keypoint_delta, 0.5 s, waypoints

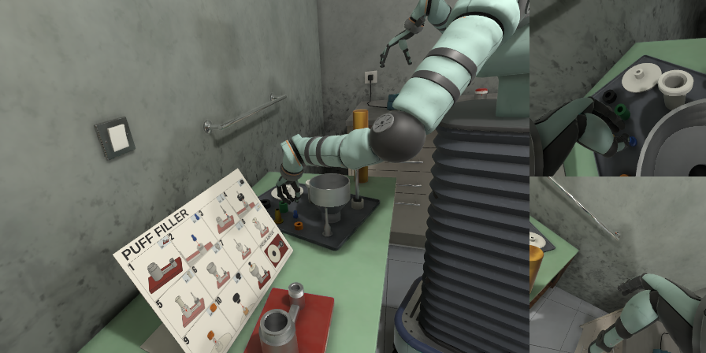R 478 91 1164, 0 100 0, -74 0 68, 81, tips 13 -10 103, 18 89 104, 3 90 105. L 35 423 814, 26 96 5, 73 -17 -67, 10, tips 14 -31 102, 17 -51 103, 4 -56 104. Base. Camera 489, -5 38 92, 99 13 0

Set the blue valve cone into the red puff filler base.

R500500499500500501500500501t500500500 L501499500511497489487503512t499512503i501492502m500497501 B500500500
